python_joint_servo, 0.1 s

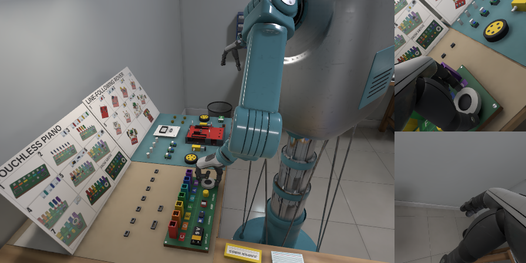R joints 64 36 -78 94 35 -68 64, 542 -166 255, 0 0 -100, 100 0 0, 96, tips 15 -12 123, 21 106 124, 4 106 125. L joints -42 42 -27 114 -36 -58 103, 142 331 33, 0 0 -100, -82 -57 0, 28, tips 16 -16 124, 15 -75 125, 6 -44 70. Torso joints 494. Base. Camera -376 774 668, 67 -52 -53, -62 -78 -2
right.servo_j([1.110, 0.633, -1.354, 1.647, 0.609, -1.187, 1.109])
right.gripper.move(0.096)
right.move_thumb(0.015, -0.012, 0.123)
right.move_index(0.021, 0.106, 0.124)
right.move_middle(0.004, 0.106, 0.125)
left.servo_j([-0.726, 0.729, -0.480, 1.984, -0.630, -1.014, 1.800])
left.gripper.move(0.028)
left.move_thumb(0.016, -0.016, 0.124)
left.move_index(0.015, -0.075, 0.125)
left.move_middle(0.006, -0.044, 0.070)
torso.move(0.494)
base.move(0.000, 0.000, 0.000)

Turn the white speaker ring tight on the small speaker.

right.servo_j([1.111, 0.632, -1.354, 1.646, 0.609, -1.186, 1.108])
left.servo_j([-0.724, 0.957, -0.559, 1.944, -0.744, -0.685, 1.734])
left.gripper.move(0.013)
left.move_thumb(0.015, -0.028, 0.123)
left.move_index(0.016, -0.066, 0.124)
left.move_middle(0.006, -0.044, 0.067)
